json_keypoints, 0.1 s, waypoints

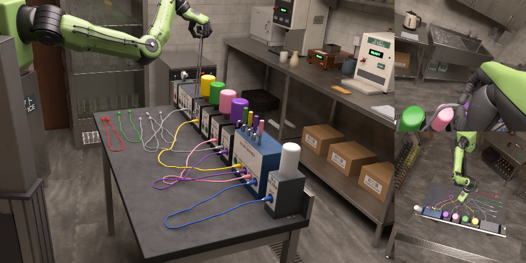R 466 -655 506, 13 -16 -98, -18 -98 13, 0, tips 18 37 106, 19 53 109, 7 45 65, -10 42 58. Base. Camera -1177 -686 845, 91 2 -42, 4 -100 4
{"arm": {"points": [450.6, -635.8, 623.6, 468.1, -645.1, 504.8, 464.6, -664.6, 507.5], "thumb": [17.8, 36.7, 106.4], "index": [19.3, 53.3, 108.6], "middle": [6.6, 44.8, 64.6], "ring": [-9.9, 42.0, 57.6]}, "base": [0.0, 0.0, 0.000]}

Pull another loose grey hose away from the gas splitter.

{"arm": {"points": [455.3, -632.7, 589.6, 461.2, -639.5, 469.4, 458.4, -660.0, 472.3], "thumb": [17.6, 39.3, 105.1], "index": [19.7, 49.5, 106.4], "middle": [6.6, 44.8, 64.5], "ring": [-9.8, 42.1, 58.7]}, "base": [0.0, 0.0, -0.001]}
